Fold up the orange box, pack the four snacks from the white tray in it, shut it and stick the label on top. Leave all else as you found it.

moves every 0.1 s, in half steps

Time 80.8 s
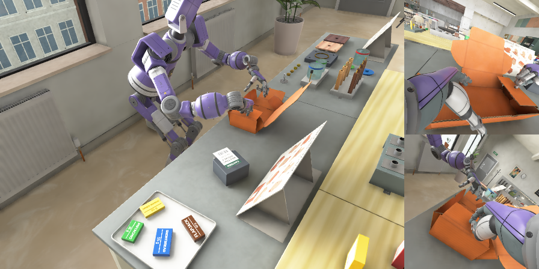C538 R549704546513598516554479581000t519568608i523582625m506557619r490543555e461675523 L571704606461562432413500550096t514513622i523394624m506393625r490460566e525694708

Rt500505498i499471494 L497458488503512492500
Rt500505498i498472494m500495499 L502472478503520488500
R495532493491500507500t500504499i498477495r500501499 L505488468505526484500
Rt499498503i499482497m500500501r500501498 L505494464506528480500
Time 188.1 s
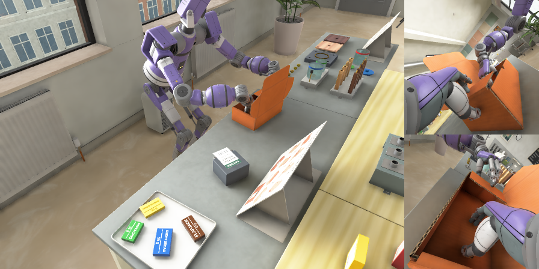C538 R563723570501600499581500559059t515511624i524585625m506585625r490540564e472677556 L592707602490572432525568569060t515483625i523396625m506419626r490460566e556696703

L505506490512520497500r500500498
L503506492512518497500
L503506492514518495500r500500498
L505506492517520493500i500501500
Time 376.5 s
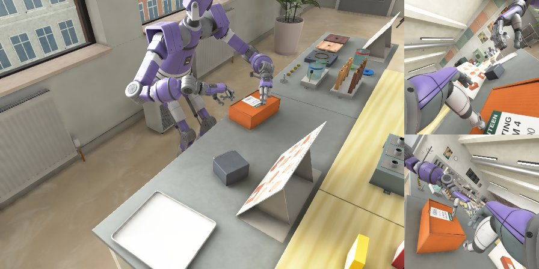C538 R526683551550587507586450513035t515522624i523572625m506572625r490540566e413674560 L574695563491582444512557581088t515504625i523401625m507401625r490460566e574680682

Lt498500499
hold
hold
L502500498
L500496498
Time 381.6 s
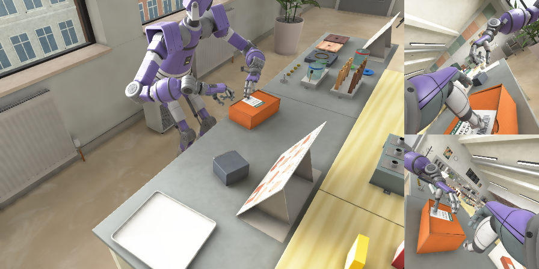C538 R526683551550587507586450513035t515522624i523572625m506572625r490540566e413674560 L557696582484582445523557579088t515504624i523401625m507401625r490460566e573678700

L500494500
L500484498t501502500
L500472500t500501500
L505464507
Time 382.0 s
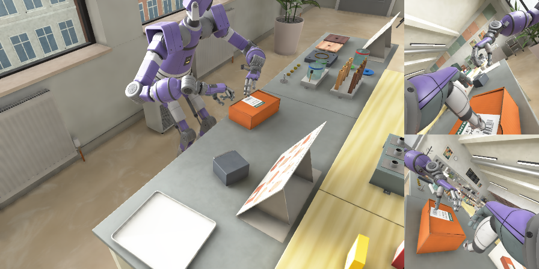C538 R526683551550587507586450513035t515522624i523572625m506572625r490540566e413674560 L557692582484582445523557579090t515506624i523401625m507401625r490460566e574677700

L515458515t500499500
L531466531502498498500
L548476548504496498500
R500500500 L561486564
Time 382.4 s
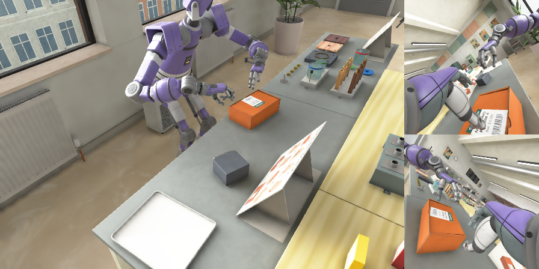C538 R526683551550587507586450513035t515522624i523572625m506572625r490540566e413674560 L565685591485583446522556580089t515505624i523401625m507401625r490460566e577670706

L566492568504496500500
L570494570504496498500
L572496573504496498500
L570496570504496500500
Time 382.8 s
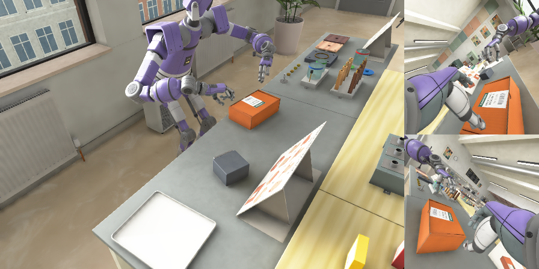C538 R526683551550587507586450513035t515522624i523572625m506572625r490540566e413674560 L581684606488585448520553582089t515505624i523401625m507401625r490460566e576661720

L570494570504496500500e492456545
L566494568504496498500
L563494564504496498500
L550496551504496500500
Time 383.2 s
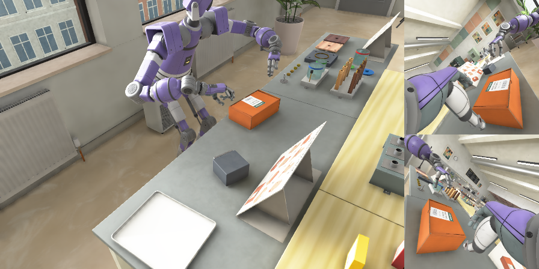C538 R526683551550587507586450513035t515522624i523572625m506572625r490540566e413674560 L595683621490586450518551584089t515505624i523401625m507401625r490460566e574653729

L535498535504498500500
L517500516
L504500504
hold
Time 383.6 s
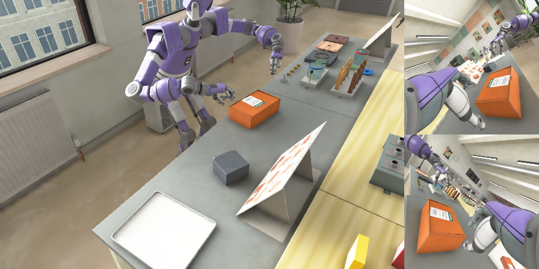C538 R526683551550587507586450513035t515522624i523572625m506572625r490540566e413674560 L598683624490587451517550585089t515505624i523401625m507401625r490460566e573651731

hold
L489502483
L477502466498502500500
L461504444
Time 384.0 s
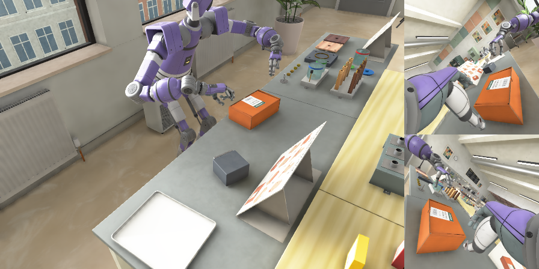C538 R526683551549587507586450513035t515522624i523572625m506572625r490540566e413674560 L596683621490586451518550584089t515505624i523401625m507401625r490460566e574653729

L448506425496504502500
L441504415494504501500
L439504412496504502500e517536439
L437504414496504500500
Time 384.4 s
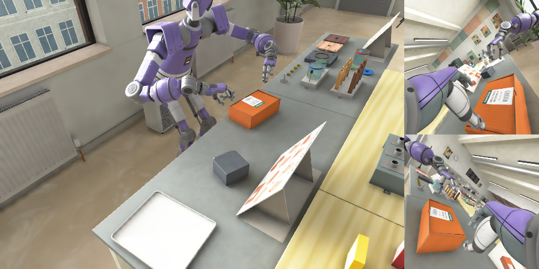C538 R526683551549587507586450513035t515522624i523572625m506572625r490540566e413674560 L582684601487585449520553582089t515505624i523401625m507401625r490460566e577662718

L437506412494504499500
L439512414496504502500
L443518421496504502500
L446528427496504502500
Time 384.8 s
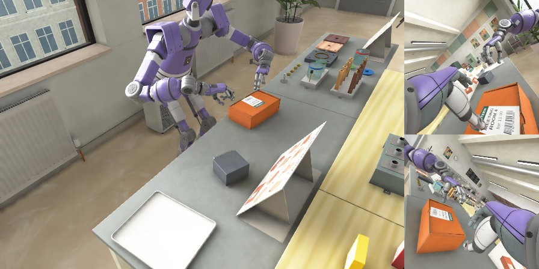C538 R526683551549587507586450513035t515522624i523572625m506572625r490540566e413674560 L569687583485583446522556580089t515505624i523401625m507401625r490460566e578670701

L455536440496502500500
L469540459496502500500
L486536481
L495530493
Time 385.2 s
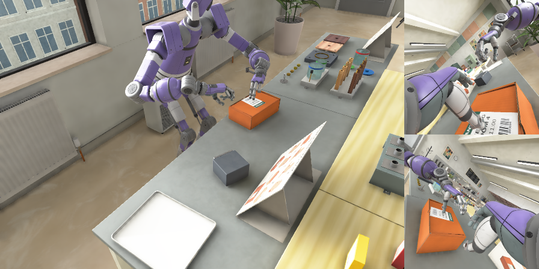C538 R526683551549587507586450513035t515522624i523572625m506572625r490540566e413674560 L563695575484582445523557578089t515505624i523401625m507401625r490460566e575677693

L498522498
L502512500
hold
L500508500t499502500
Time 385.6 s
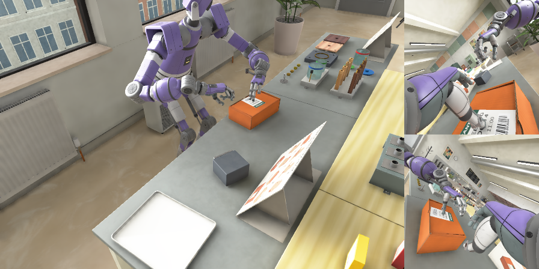C538 R526683551550587507586450513035t515522624i523572625m506572625r490540566e413674560 L563696575484582445523557579087t516503625i523401625m507401625r490460566e575678693

L498504500
L498496500
L498490502t499503499
L495486508
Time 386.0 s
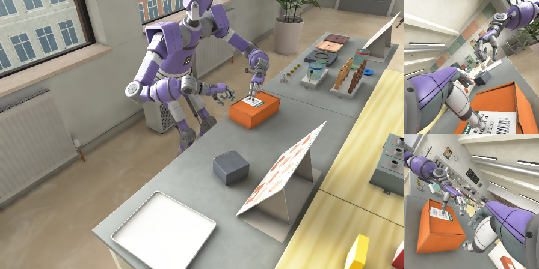C538 R526683551550587507586450513035t515522624i523572625m506572625r490540566e413674560 L563695575484582445523557579089t515505625i523401625m507401625r490460566e575678693

L491486513t500501500
L480492524t500499500
L473500532e501490534
L477508528e499494530
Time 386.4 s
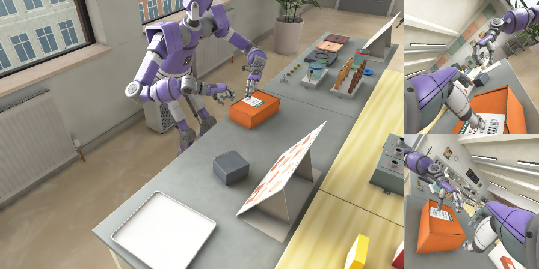C538 R526683551550587507586450513035t515522624i523572625m506572625r490540566e413674560 L558694581484582445523557578088t515505624i523401625m507401625r490460566e575676698

L486514519
L493518509
L498516504
L500514500
